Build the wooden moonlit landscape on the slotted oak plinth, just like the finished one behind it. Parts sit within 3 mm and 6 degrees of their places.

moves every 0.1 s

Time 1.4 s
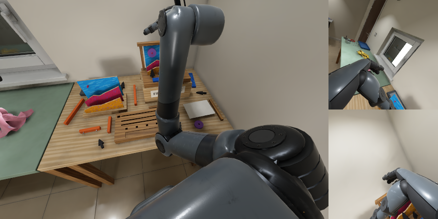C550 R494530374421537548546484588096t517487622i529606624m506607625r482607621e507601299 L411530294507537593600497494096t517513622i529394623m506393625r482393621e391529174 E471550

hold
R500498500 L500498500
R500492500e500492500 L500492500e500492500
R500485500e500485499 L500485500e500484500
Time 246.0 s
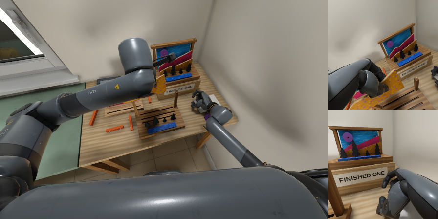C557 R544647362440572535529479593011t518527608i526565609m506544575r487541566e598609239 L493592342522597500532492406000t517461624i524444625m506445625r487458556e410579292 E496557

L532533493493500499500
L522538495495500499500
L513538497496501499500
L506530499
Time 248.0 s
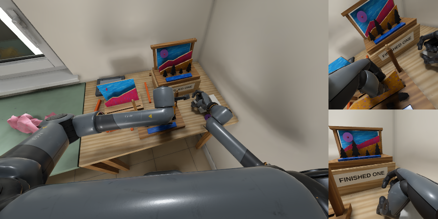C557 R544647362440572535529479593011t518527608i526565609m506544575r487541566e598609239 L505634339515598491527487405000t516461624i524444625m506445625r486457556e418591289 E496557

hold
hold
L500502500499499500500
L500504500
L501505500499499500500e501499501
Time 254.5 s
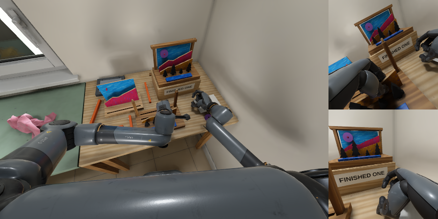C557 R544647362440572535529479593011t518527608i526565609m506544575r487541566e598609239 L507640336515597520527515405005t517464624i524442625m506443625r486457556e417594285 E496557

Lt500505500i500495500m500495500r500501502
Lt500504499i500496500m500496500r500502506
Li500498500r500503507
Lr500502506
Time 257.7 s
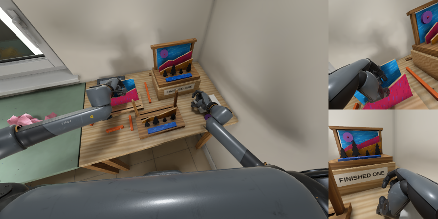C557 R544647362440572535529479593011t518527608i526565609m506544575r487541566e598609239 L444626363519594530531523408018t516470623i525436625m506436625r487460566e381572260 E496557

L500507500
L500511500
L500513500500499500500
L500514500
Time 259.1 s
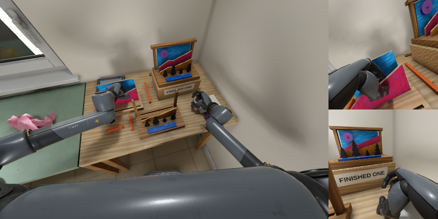C557 R544647362440572535529479593011t518527608i526565609m506544575r487541566e598609239 L444635363518594530532523408010t516467623i525441625m506440625r487460566e384578260 E496557

Li499506500m500505500
Lt500496500i499505499m500506500
Lt501497499i500503499m500501499
Lt501489497i500506498m500503498r500500499
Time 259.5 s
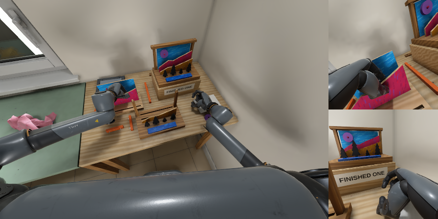C557 R544647362440572535529479593011t518527608i526565609m506544575r487541566e598609239 L444635363518594530532523408003t516465624i524446625m506445625r487460566e384577260 E496557

Lt502481493i499509496m500506496r500500497
Lt503478491i499512495m500509495
L500494500r500500497
L500484500i499513495m500510495r500500497
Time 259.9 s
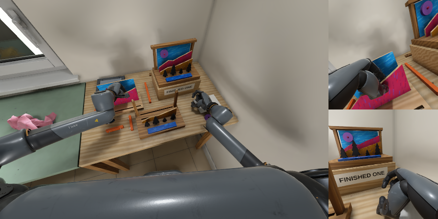C557 R544647362440572535529479593011t518527608i526565609m506544575r487541566e598609239 L444633363518594530532523408001t516463623i524446625m506446624r487460563e383577260 E496557

L501472501499499500500e495483506
L504463502498498500500m500509496r500500497e495479509
L508457502495496499500e498480513
L512454502492494497500t503479492r500499497e502483518
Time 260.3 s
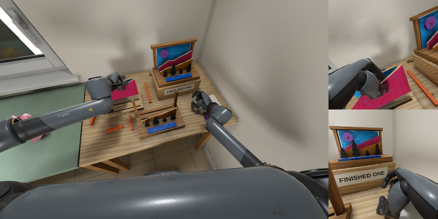C557 R544647362440572535529479593011t518527608i526565609m506544575r487541566e598609239 L447617363519595526537517409001t516463623i524446625m506446624r487460559e382569263 E496557

L517453501490492496500e506484524
L522455499489490496500e511486530
L527458496487490496500r500499499
L529463493486490496500
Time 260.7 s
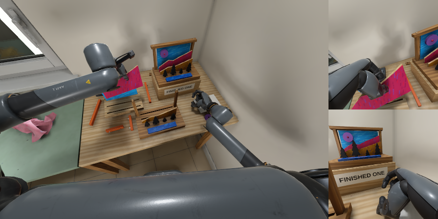C557 R544646362440572535529479593011t518527608i526565609m506544575r487541566e598609239 L457598362523597511550499413001t516463623i524446625m506446624r487458557e386563275 E496557

L533469490486491497500
L538474487486492497500r500499499
L542481485487494498500
L544489483489497499500e528488529
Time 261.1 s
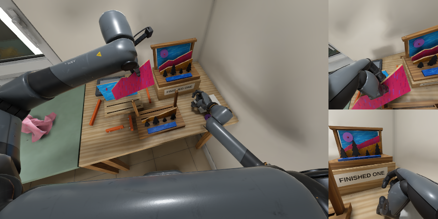C557 R544646362440572535529479593011t518527608i526565609m506544575r487541566e598609239 L474588355526596495558480421001t516463623i524446625m506446624r486457556e398562290 E496557

L544499481493502499500e523486522
L543508479496507499500e520495516
L540519480499511500500
L535527482503514500500
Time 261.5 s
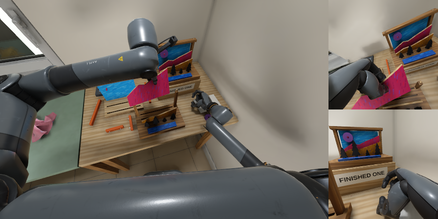C557 R544647362440572535529479593011t518527608i526565609m506544575r487541566e598609239 L492593346525596488548477416001t516463623i524446625m506446624r486457556e408559298 E496557

L527532485505514499500
L517533490505512499500
L509528494503509499500
L503520497502506500500
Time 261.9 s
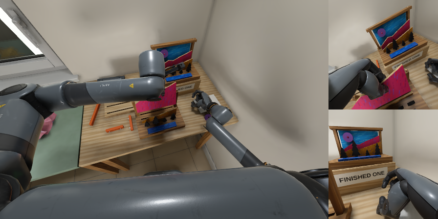C557 R544647362440572535529479593011t518527608i526565609m506544575r487541566e598609239 L499606342524597489534481408001t516463623i524446625m506446624r486457556e409566297 E496557

L500512499
hold
L500500500501500499500
hold
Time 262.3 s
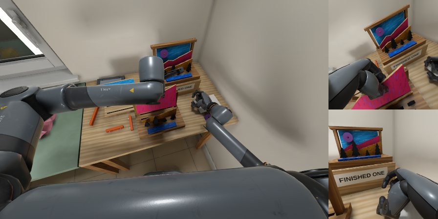C557 R544647362440572535529479593011t518527608i526565609m506544575r487541566e598609239 L499608342524597490532483407001t516463623i524446625m506446624r486457556e408568296 E496557

hold
L500501500
L500507501
L499515502500500501500
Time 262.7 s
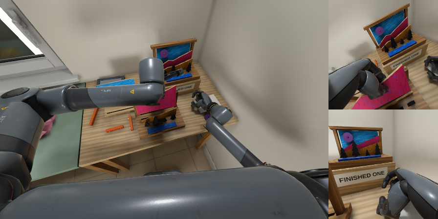C557 R544647362440572535529479593011t518527608i526565609m506544575r487541566e598609239 L499611343524597490532483407001t516463623i524446625m506446624r486457556e408568296 E496557

L499523504501500501500e501505499
L499529505502500501500
L498529505
L499526503501500501500
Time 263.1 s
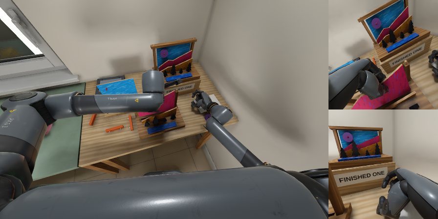C557 R544646362440572535529479593011t518527608i526565609m506544575r487541566e598609239 L498623345522597492533485407001t516463623i524446625m506446624r486457556e409572295 E496557

L499520502
L500513502501500500500
L500507501
hold
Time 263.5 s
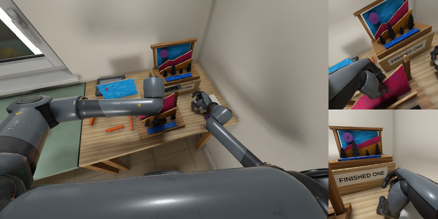C557 R544646362440572535529479593011t518527608i526565609m506544575r487541566e598609239 L498628345522597493533486407001t516463623i524446625m506446624r486457556e410575294 E496557

hold
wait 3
L500502500
L500504501501499500500
L500505500
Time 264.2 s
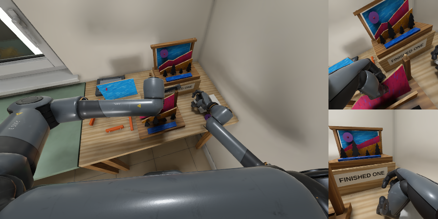C557 R544646362440572535529479593011t518527608i526565609m506544575r487541566e598609239 L498629346522597494533486407001t516463623i524446625m506446624r486457556e410575294 E496557

L500504500
L500503500
L500502500
L500502500
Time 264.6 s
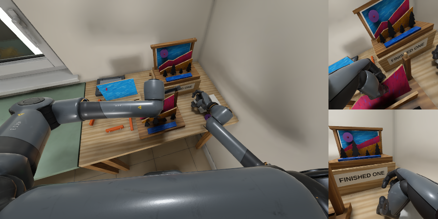C557 R544646362440572535529479593011t518527608i526565609m506544575r487541566e598609239 L498630346522597494534487407001t516463623i524446625m506446624r486457556e410576294 E496557

hold
hold
L500500502
L499501503
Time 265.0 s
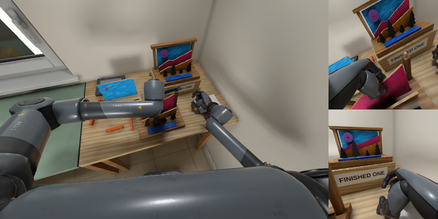C557 R544646362440572535529479593011t518527608i526565609m506544575r487541566e598609239 L498631346522597494534487407001t516463623i524447625m506446624r486457556e410576294 E496557

L499501503
L499501501501500501500
L501500497504500501500e500498501
L502500494507500502500
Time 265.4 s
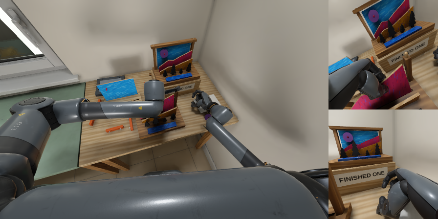C557 R544646362440572535529479593011t518527608i526565609m506544575r487541566e598609239 L498631346521598497534489406001t516463623i524447625m506446624r486457556e410576294 E496557

L502500494508500503500
L502499494507500502500
L503499494506500501500
L503500494506500502500
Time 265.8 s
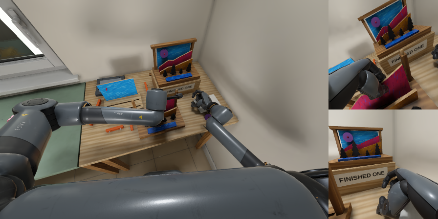C557 R544646362440572535529479593011t518527608i526565609m506544575r487541566e598609239 L499631345518598506534500406001t516463623i524447625m506446624r486457556e410577294 E496557

L503501495506500502500
L503501496505500501500
L503500497503501501500
L503500498502501501500
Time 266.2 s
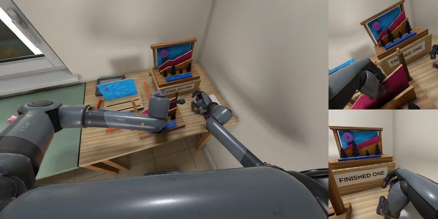C557 R544646362440572535529479593011t518527608i526565609m506544575r487541566e598609239 L500631343516598514533508406001t516463623i524447625m506446624r486457556e412578294 E496557

L503500498502500501500
L502501498502500500500
L500501498503500499500
L498502497503500498500
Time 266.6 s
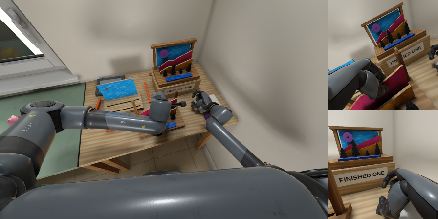C557 R544646362440572535529479593011t518527608i526565609m506544575r487541566e598609239 L501632342516597518533512406001t516463623i524447625m506446624r486457556e412579293 E496557

L497503497503501497500
L497504497503501497500
L498505498
L499504499502500500500
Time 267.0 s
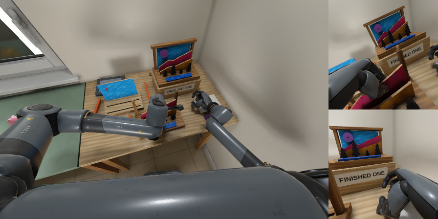C557 R544646362440572535529479593011t518527608i526565609m506544575r487541566e598609239 L500633341519596521533514407001t516463623i524447625m506446624r486457556e410581291 E496557

L499504499
L499503499501500500500
hold
hold
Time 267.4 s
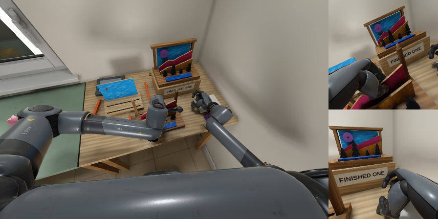C557 R544646362440572535529479593011t518527608i526565609m506544575r487541566e598609239 L500634341519595523533516407001t516463623i524446625m506446624r486457556e410581291 E496557

Lt502488496i499507497m500505498
Lt500499500i500501500m500501500
Lt500501500i500499500m500499500
Lt500501500i500498500m500498500
Lt500501500i500498500m500498500
Lt500502500i500497500m500497500
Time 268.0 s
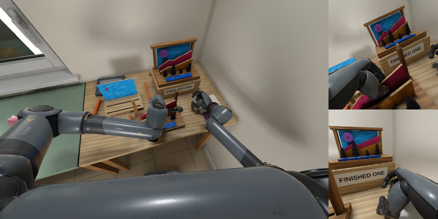C557 R544646362440572535529479593011t518527608i526565609m506544575r487541566e598609239 L500634341519595523533516407006t516466624i524444625m506444625r486457556e410581291 E496557

Lt500505500i501493500m500495500r500501503
Lt501503500i501495500r500502506
Lt501501500r500502508
Lr500501506
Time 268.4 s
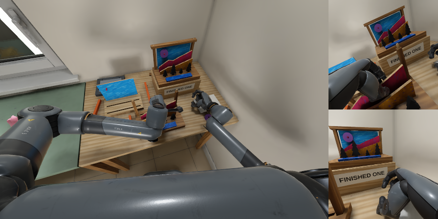C557 R544646362440572535529479593011t518527608i526565609m506544575r487541566e598609239 L500634341519595523533516407014t517469624i525438625m506439625r487460563e410581291 E496557

L499496499t500499500r500500504e499495502
L497487499
L494477500r500500502
L491468500499500500500
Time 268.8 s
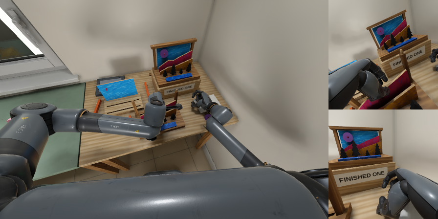C557 R544647362440572535529479593011t518527608i526565609m506544575r487541566e598609239 L498627341519595523533516407013t517468624i525438625m506439625r487460566e408578291 E496557

L485465505498500501500t500502500i500497500m500497500e485479500
L475468514497500502500e480473498
L467473521496501502500
L463480523496501501500
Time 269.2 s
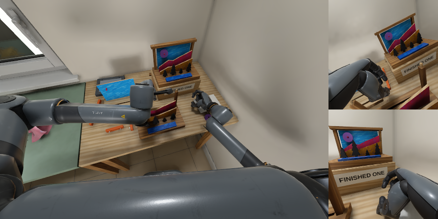C557 R544646362440572535529479593011t518527608i526565609m506544575r487541566e598609239 L486614347517597518531512406018t517470624i525436625m506436625r487460567e399568289 E496557

L460484524497500501500
L458487524497500500500
L458489523e478476481
L457490522499500500500
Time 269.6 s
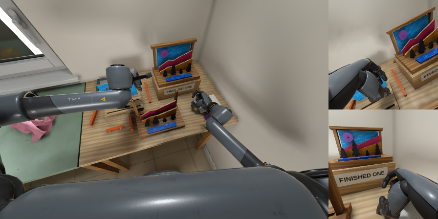C557 R544646362440572535529479593011t518527608i526565609m506544575r487541566e598609239 L470610356518597514531508405018t517470624i525436625m506436625r487460567e389559281 E496557

L457491521499500499500
L456491521
L455493520501500499500
L455496519502500499500
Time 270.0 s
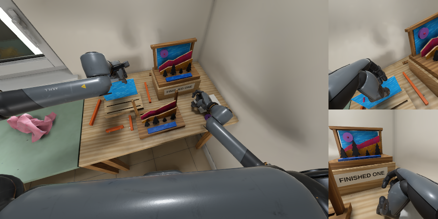C557 R544646362440572535529479593011t518527608i526565609m506544575r487541566e598609239 L451606365519597514531508405018t517470624i525436625m506436625r487460567e382552273 E496557

L458500516503500498500
L464506512503501498500e493494486
L474511508503501499500e495497489
L485513504
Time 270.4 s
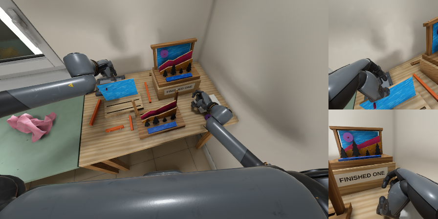C557 R544646362440572535529479593011t518527608i526565609m506544575r487541566e598609239 L436608371521596518530511405018t517470624i525436625m506436625r487460567e379549266 E496557

L494511501501499500500
L499505500501499500500
hold
hold
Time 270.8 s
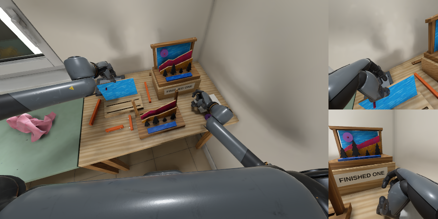C557 R544646362440572535529479593011t518527608i526565609m506544575r487541566e599609239 L434610371521596519531512406018t517470624i525436625m506436625r487460567e379550265 E496557

L499500503
L498500506500499499500
L498500505
hold
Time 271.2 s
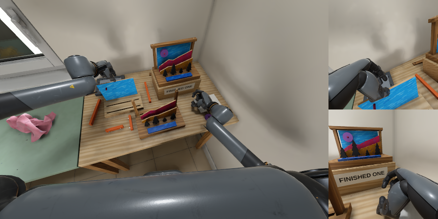C557 R544646362440572535529479593011t518527608i526565609m506544575r487541566e599609239 L433610373522596519532511406018t517470624i525436625m506436625r487460567e379550266 E496557

L500499500
hold
hold
hold
L500505500500500501500
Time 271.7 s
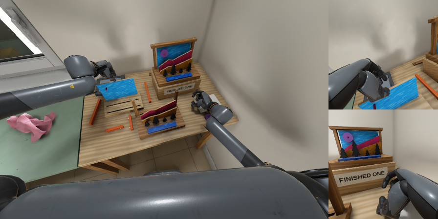C557 R544646362440572535529479593011t518527608i526565609m506544575r487541566e599609239 L433610373522596519532512406018t517470624i525436625m506436625r487460567e379550266 E496557

L500509500
L500512500
L499514499
L500514499
